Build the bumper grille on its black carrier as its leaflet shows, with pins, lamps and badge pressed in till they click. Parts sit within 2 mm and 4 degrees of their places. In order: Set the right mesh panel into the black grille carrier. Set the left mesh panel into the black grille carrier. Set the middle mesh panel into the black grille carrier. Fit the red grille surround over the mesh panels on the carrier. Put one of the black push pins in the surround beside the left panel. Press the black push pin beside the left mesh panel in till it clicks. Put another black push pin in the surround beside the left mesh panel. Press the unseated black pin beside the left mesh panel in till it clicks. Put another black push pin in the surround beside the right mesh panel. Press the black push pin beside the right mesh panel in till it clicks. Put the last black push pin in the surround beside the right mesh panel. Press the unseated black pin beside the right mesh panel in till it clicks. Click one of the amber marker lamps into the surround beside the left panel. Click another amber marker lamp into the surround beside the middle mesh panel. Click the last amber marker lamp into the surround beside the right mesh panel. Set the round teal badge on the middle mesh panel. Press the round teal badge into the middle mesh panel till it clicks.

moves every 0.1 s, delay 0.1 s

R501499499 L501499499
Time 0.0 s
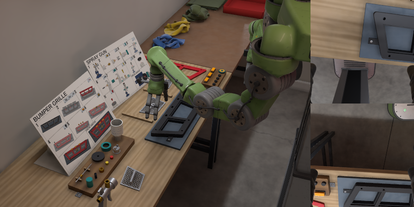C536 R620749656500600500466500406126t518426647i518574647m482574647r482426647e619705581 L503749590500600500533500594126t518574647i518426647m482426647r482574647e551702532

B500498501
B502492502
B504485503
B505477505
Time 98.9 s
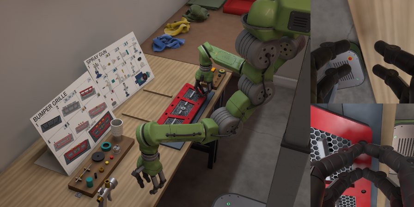C536 R565787673501600501591500458000t519494647i518510646m482506646r482494646e625722626 L495774499500600500424500565029t518523646i518477646m482477646r482523646e566722527

R511485518t500487500r500487501
R518490531t500493500r500492501
R522495540t500497500
R523498545
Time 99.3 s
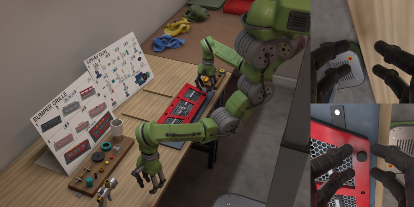C536 R569781681500600499591500458022t519481646i518519646m482519647r482481646e624720628 L495774499500600500424500565029t518523646i518477646m482477646r482523646e566722527

R523500546
R524500546
R524500546
R524501545
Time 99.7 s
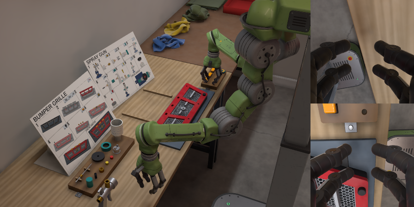C536 R578781698500600499591500458024t519479646i518520646m482520647r482480647e620719636 L495774499500600500424500565029t518523646i518477646m482477646r482523646e566722527

R524503545
R524505544
R521508540
R518511534
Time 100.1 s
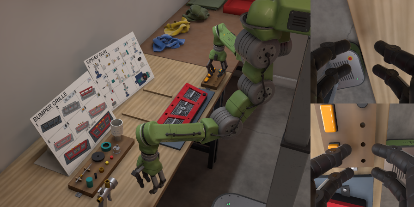C536 R588782718500600499591500458024t519479646i518520646m482520647r482480647e618717650 L495774499500600500424500565029t518523646i518477646m482477646r482523646e566722527

R511513521
R505514509
R501509501
hold
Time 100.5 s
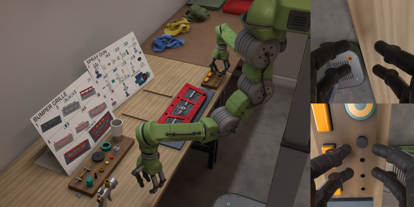C536 R594788731500600499591499458024t519479646i518520646m482520647r482480647e617716659 L495774500500600500424500565029t518523646i518477646m482477646r482523646e566722527

hold
hold
hold
R501500500
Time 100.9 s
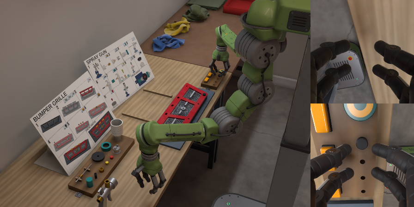C536 R594789731500600499591499458024t519479646i518520646m482520647r482480647e617716658 L495774499500600500424500565029t518523646i518477646m482477646r482523646e566722527

R501503500
R501509499
R501512499501500500500
R500511499
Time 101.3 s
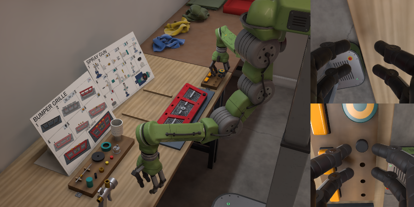C536 R594792731500600499591499458024t519479646i518520646m482520647r482480647e617716658 L495774499500600500424500565029t518523646i518477646m482477646r482523646e566722527

R500508499
hold
hold
hold
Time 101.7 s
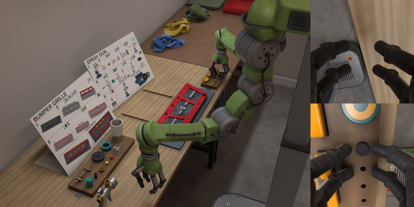C536 R594794731500600500591500458024t519479646i518520646m482520646r482480646e617717659 L495774499500600500424500565029t518523646i518477646m482477646r482523646e566722527

Rt500502500i500498500m500498500r500502500
Rt500504500i500496500m500495500r500504500
Rt500504500i500496500
Rt500504500i500496500r500504500
Rt500504500i500496500m500495500r500504500
Rt500504500i500496500r500504500
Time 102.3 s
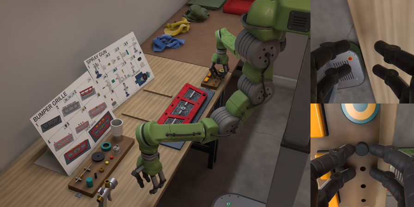C536 R594794731500600500591500458016t519484646i518516646m482517646r482483646e617717659 L495774499500600500424500565029t518523646i518477646m482477646r482523646e566722527

Rt500499500i500501500m500495500r500504500
Rm500495500r500504500
Rm500495500r500504500
Rm500495500r500504500
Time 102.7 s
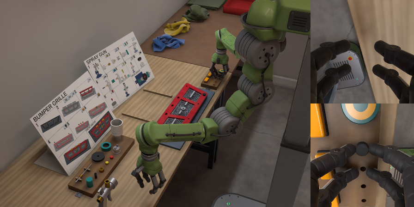C536 R594794731500600501591500458016t519484647i518516647m482512646r482488646e617717658 L495774499500600500424500565029t518523646i518477646m482477646r482523646e566722527

Rm500495500r500504500
Rm500495500r500504500
Rm500495500r500504500
Rt500502499i500498499m500498499r500502499
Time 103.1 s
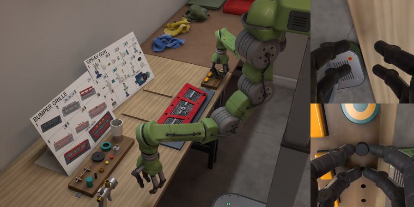C536 R594794731500600500591500458017t519484647i518517646m482508646r482492646e617717659 L495774499500600500424500565029t518523646i518477646m482477646r482523646e566722527

Rt500506498i500492498m500494497r500506497
Rm500493497r500507497
R501501499i500493498
R501498499
R501494499
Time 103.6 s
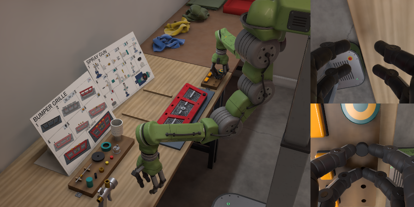C536 R594794731500600500591500458014t519485646i518515646m482506646r482494646e617717658 L495774499500600500424500565029t518523646i518477646m482477646r482523646e566722527

R501489500t500504499i500495498m500495498r500505498
R501487499t500503500i500496499m500497499r500503499
R501485499
R500484499t500503499
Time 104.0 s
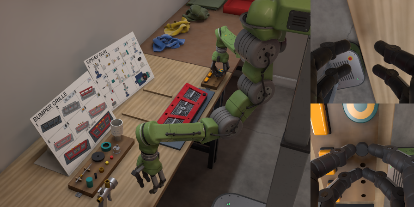C536 R594790731500600500591500458014t519485646i518515646m482506646r482494646e617717658 L495774499500600500424500565029t518523646i518477646m482477646r482523646e566722527

R496481497m500496498
R490478493
R477480484
R465484475
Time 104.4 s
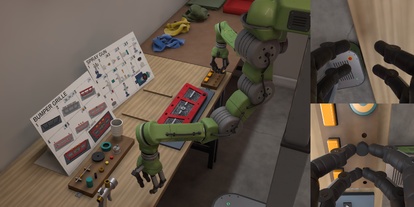C536 R592782729500600501591500458014t519485647i518515646m482506646r482493646e617715656 L495774499500600500424500565029t518523646i518477646m482477646r482523646e566722527

R458489470i500494498m500495498r500505498
R456493469t500504499
R456496469i500493498m500494498r500506498
R456497469t500505498i500492498m500493497r500507497
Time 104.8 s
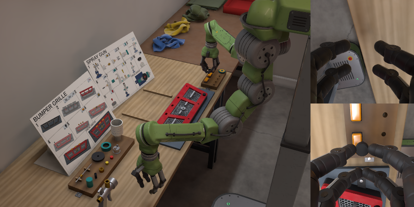C536 R577777719501600501591500458014t519485647i518515646m482506646r482493646e613716650 L495774499500600500424500565029t518523646i518477646m482477646r482523646e566722527

R456498469t500506498
R456498470r500507497
R459499472
R464500475
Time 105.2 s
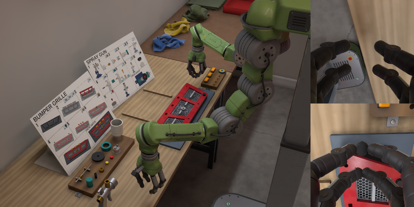C536 R555776704501600501591499458013t519486647i518515647m482506646r482494646e607716647 L495774499500600500424500565029t518523646i518477646m482477646r482523646e566722527

R476504483
R488507491t500504499i500493498m500494498r500506498
R497505497i500494498m500495498r500505498
hold
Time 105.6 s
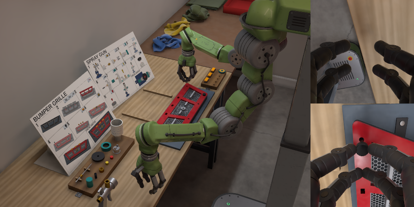C536 R543778696501600501591499458013t519486647i518515647m482506646r482494646e602716646 L495774499500600500424500565029t518523646i518477646m482477646r482523646e566722527

Rt500504498i500495498
R501499500500500501500
hold
R501500500
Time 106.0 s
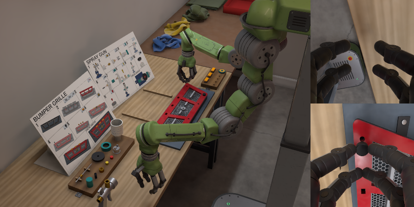C536 R543778696500600500591500458013t519486647i518515647m482506646r482494646e602716646 L495774499500600500424500565029t518523646i518477646m482477646r482523646e566722527

R501504500
R501507500
R501509500
R501508500
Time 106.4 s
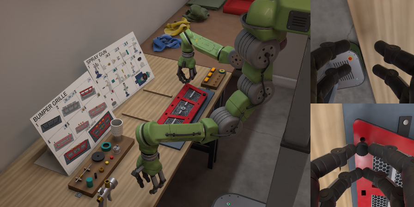C536 R543780696500600500591500458013t519486646i518515647m482506646r482494646e602716646 L495774499500600500424500565029t518523646i518477646m482477646r482523646e566722527

R501505500
R501501500
hold
hold
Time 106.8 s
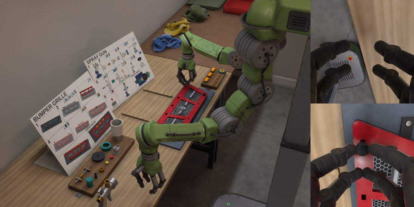C536 R543783696500600500591500458013t519486646i518515647m482506646r482494646e602717646 L495774499500600500424500565029t518523646i518477646m482477646r482523646e566722527

R501501500i500493497m500494497r500506497
R502502500499501500500t500505498i500492497m500493497r500507497
R502504500
R501506500
R501507500
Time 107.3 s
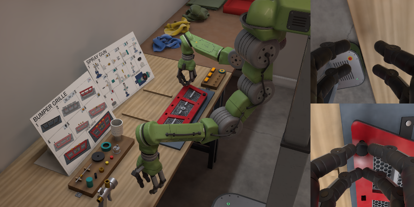C536 R543784696500600499590500457013t519486646i518515646m482506646r482494646e602717646 L495774499500600500424500565029t518523646i518477646m482477646r482523646e566722527

R501507499
R501507499
R502507499t500507498i500491497m500491496r500509496
Rt500508497i500489496m500489495r500510495
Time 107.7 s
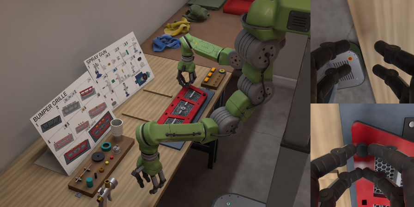C536 R543786696500600500590500457013t519486646i518515646m482506646r482494646e602717647 L495774499500600500424500565029t518523646i518477646m482477646r482523646e566722527

R501503500t500509496i500487495m500488494r500512494
Rt500510496i500486494m500486493r500513493
Rt500511496i500484494m500485493r500515493
Rt500508497i500487496m500488495r500512495
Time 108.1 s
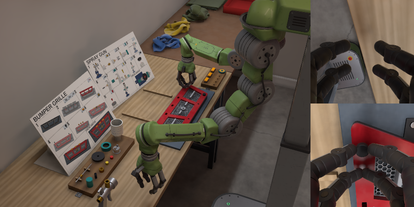C536 R543787696500600500590500457012t519486646i518515646m482506646r482494646e602718647 L495774499500600500424500565029t518523646i518477646m482477646r482523646e566722527

Rt500503499i500496499m500496499r500504499
Rt500499500i500501500m500501500r500499500
Rt500499500i500501500m500501500r500499500
Rt500498500i500502500m500502499r500498499
Rt500498500i500502500m500502500r500498500
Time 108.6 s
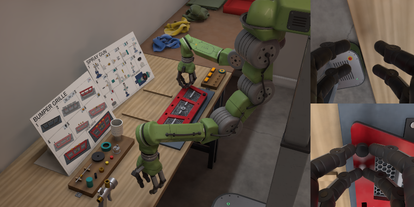C536 R543788696500600500590500457015t519485646i518516646m482507647r482493646e602718647 L495774499500600500424500565029t518523646i518477646m482477646r482523646e566722527

Rt500496500i500504500m500504500r500496500
Ri500503500m500504500r500496500
Rt500499500i500501500m500509500r500492500
Rt500501500i500499500r500493500
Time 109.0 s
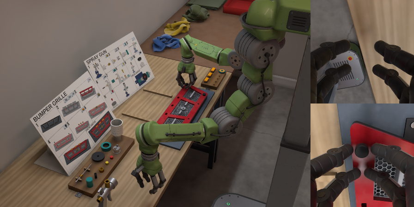C536 R543788696500600499590500457021t519481646i518519646m482510646r482490646e602718647 L495774499500600500424500565029t518523646i518477646m482477646r482523646e566722527

R501498500
R501493500r500497500
R501488499
R501490499m500501500
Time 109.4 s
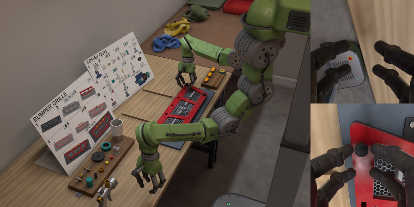C536 R543787696500600499590500457021t519482646i518519646m482518646r482483646e602717646 L495774499500600500424500565029t518523646i518477646m482477646r482523646e566722527

R501495499
R500497500
hold
hold
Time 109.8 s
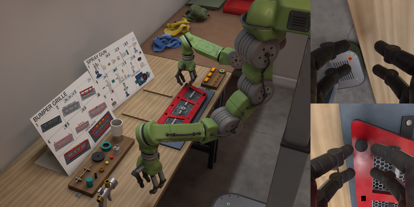C536 R543784696500600499590500457021t519482646i518518646m482518646r482482646e602717646 L495774499500600500424500565029t518523646i518477646m482477646r482523646e566722527

hold
R501500500501499500500t500504500i500496500m500496500r500504500
R501501500
R501502499t500504500i500495500m500496500
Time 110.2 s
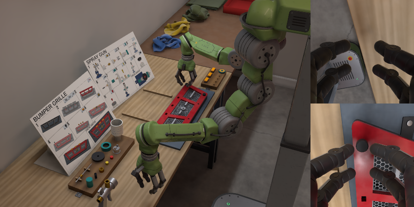C536 R543784696500600500590500457019t519483646i518518646m482518646r482482646e602717646 L495774499500600500424500565029t518523646i518477646m482477646r482523646e566722527

Rt500504500i500495500m500496500r500504500
R501501500t500504500i500495500m500496500r500504500
R501501500t500504500i500495500m500496500r500504500
R501503500t500504500i500495500m500495500r500504500
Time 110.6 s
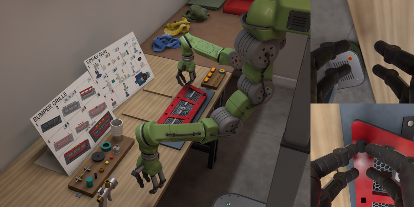C536 R543785696500600500591500458006t519489646i518511646m482512646r482488646e602717646 L495774499500600500424500565029t518523646i518477646m482477646r482523646e566722527

R501506500t500504500i500495500m500495500r500504500
R501508500t500504500i500501500m500495500r500504500
R502511499t500499500m500495500r500504500
R502513499t500501500i500498499m500499500r500501500
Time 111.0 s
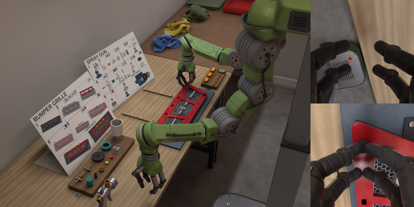C536 R543786696500600501590501457002t519493646i518511647m482507647r482492646e602717646 L496774499500600500424500565029t518523646i518477646m482477646r482523646e566722527

R502514499t500506498i500488496m500491496r500509496
R502511500t500507497i500487495m500490494r500510495
Rt500507497i500484495m500489494r500511495
R503510499t500508496i500483494m500488494r500511494
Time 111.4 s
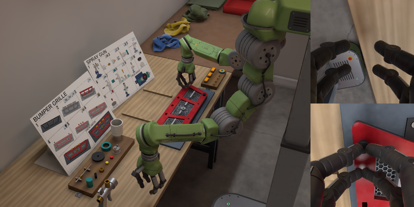C536 R543787696500600502590501457002t519494646i518512646m482505646r482494646e601718646 L495774499500600500424500565029t518523646i518477646m482477646r482523646e566722527

Rt500509496i500482493m500487494r500513494
Ri500482493
R503505499t500504497i500488495m500494496r500506496
R503499500t500493500i500500499m500507500r500494500
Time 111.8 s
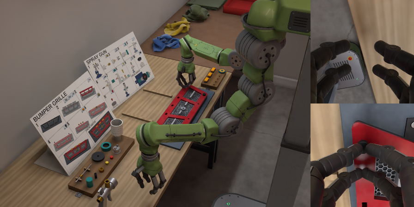C536 R543787696500600502590501457002t519493646i518512646m482505646r482494646e601718646 L495774499500600500424500565029t518523646i518477646m482477646r482523646e566722527

R504492501t500487501i500509500m500515501r500486501
R507485504t500486502i500512501m500515502r500486502
R518487512t500491501i500510501m500511501
R529492521t500497500
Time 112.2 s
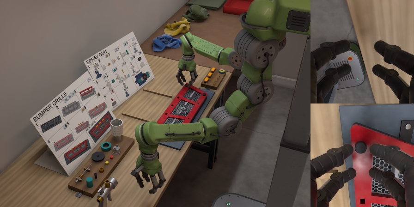C536 R545783698500600501591500458023t519480647i518519646m482518647r482482647e603717646 L495774499500600500424500565029t518523646i518477646m482477646r482523646e566722527

R536497526i500501500r500498500
R539499530
R540501531
R539502531500500500500
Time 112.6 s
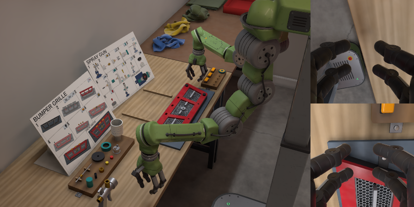C536 R558782708500600500591500458027t519479647i518522646m482522647r482479647e608717648 L495774499500600500424500565029t518523646i518477646m482477646r482523646e566722527

R535503527
R529506521
R518509513
R509511506
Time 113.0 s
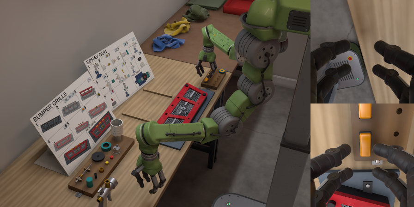C536 R574785720499600500591501458027t519479647i518522646m482522647r482479647e612717653 L495774499500600500424500565029t518523646i518477646m482477646r482523646e566722527

R503507501
hold
hold
hold
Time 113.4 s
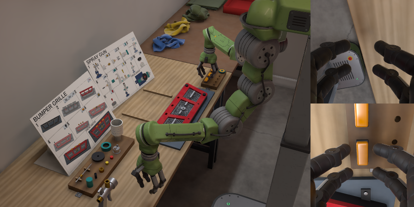C536 R575787721500600500591500458027t519479647i518522646m482522647r482479647e612717653 L495774499500600500424500565029t518523646i518477646m482477646r482523646e566722527

hold
hold
hold
R501500499
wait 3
R501506499
R501512499
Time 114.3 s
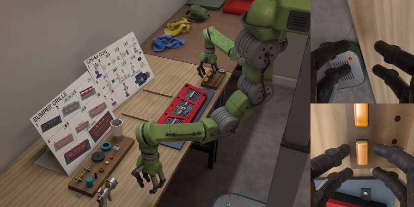C536 R575787721500600500591500458027t519479647i518522646m482522647r482479647e612717653 L495774499500600500424500565029t518523646i518477646m482477646r482523646e566722527

R500513500
R500511500
hold
hold
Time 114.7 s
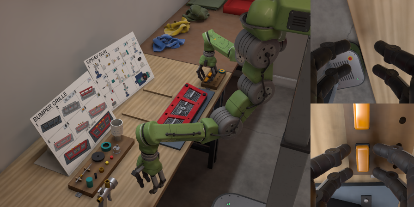C536 R575793721500600500591500458027t519479647i518522646m482522647r482479647e612718654 L495774499500600500424500565029t518523646i518477646m482477646r482523646e566722527

R501499500
hold
Rt500503500i500498500m500497500r500503500
Rt500505500i500495500m500495500r500505500
Rt500505500m500495500r500505500
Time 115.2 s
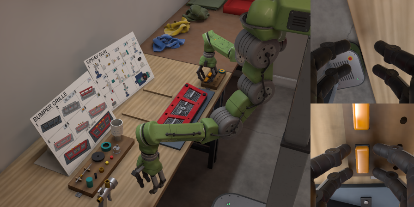C536 R575793721500600500591500458026t519479647i518521646m482521647r482479647e612718654 L495774499500600500424500565029t518523646i518477646m482477646r482523646e566722527

Rt500505500i500495500m500495500r500505500
Rt500505500i500495500m500495500r500505500
Rt500503500i500495500m500495500r500506500
Rt500505498i500492497m500492497r500508497
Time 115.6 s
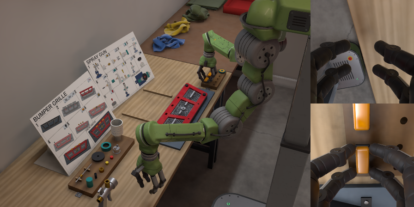C536 R575793721500600500591500458015t519485647i518516647m482516647r482485647e612718654 L495774499500600500424500565029t518523646i518477646m482477646r482523646e566722527

Rt500515493i500479490m500478490r500521490
Rt500524487i500467481m500467480r500533480
Rt500525486i500465479m500465478r500535478
Ri500466480m500465479r500534479
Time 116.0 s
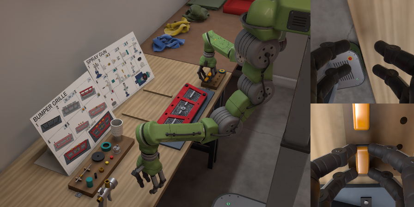C536 R575793721500600500591500458012t519487646i518515646m482514646r482487646e612718654 L495774499500600500424500565029t518523646i518477646m482477646r482523646e566722527

R501495499m500466480
R501490499
R501486500
R501483499
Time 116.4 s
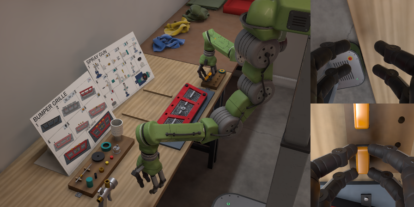C536 R575790721500600500591500458011t519487646i518515646m482514646r482487646e612718653 L495774499500600500424500565029t518523646i518477646m482477646r482523646e566722527

R498478496
R494476490
R485478477
R476482465
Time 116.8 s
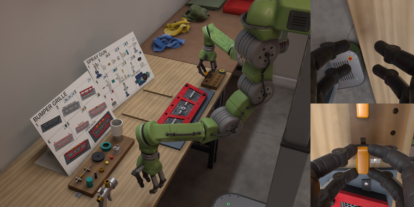C536 R573781718499600501591501458011t519487646i518515646m482514646r482487646e612717651 L495774499500600500424500565029t518523646i518477646m482477646r482523646e566722527

R472487458
R471491456
R470495456
R469497457499500500500
